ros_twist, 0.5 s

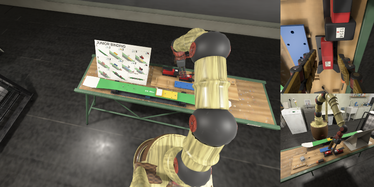R 682 -64 85, -2 -42 -91, 100 -6 0, 46. Base. Camera 43 201 877, 45 6 -89, 14 -99 0

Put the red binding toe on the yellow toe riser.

twist: {linear: {x: 0.000, y: -0.031, z: -0.072}, angular: {x: 0.00, y: 0.00, z: 0.00}}
gripper: {position: 0.046}
cmd_vel: {linear: {x: 0.000, y: 0.000}, angular: {z: 0.000}}
